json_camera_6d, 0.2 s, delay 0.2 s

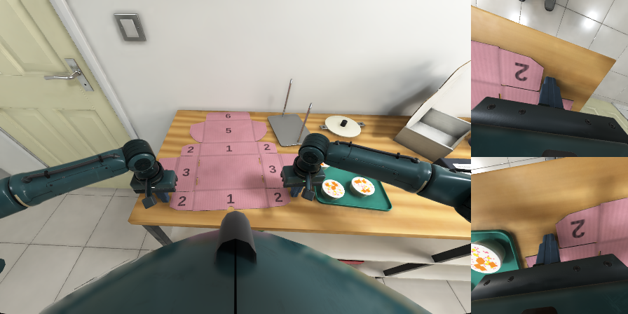R 195 118 595, 1 66 75, -100 5 -2, 0. L -227 133 582, 0 66 75, -100 3 -3, 0. Base. Head 0 49. Camera 536, 0 -66 -75
{"right": {"position": [0.195, 0.118, 0.595], "rotation": [0.052, 0.748, -0.662, -0.999, 0.048, -0.024], "gripper": 0.000}, "left": {"position": [-0.227, 0.133, 0.582], "rotation": [0.043, 0.754, -0.655, -0.999, 0.034, -0.027], "gripper": 0.000}, "base": [0.000, 0.000, 0.000], "head": [0.000, 0.850]}

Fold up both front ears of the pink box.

{"right": {"position": [0.188, 0.120, 0.595], "rotation": [0.053, 0.743, -0.667, -0.999, 0.049, -0.024], "gripper": 0.000}, "left": {"position": [-0.219, 0.134, 0.583], "rotation": [0.044, 0.751, -0.659, -0.999, 0.036, -0.026], "gripper": 0.000}, "base": [0.000, 0.000, 0.000], "head": [0.000, 0.850]}
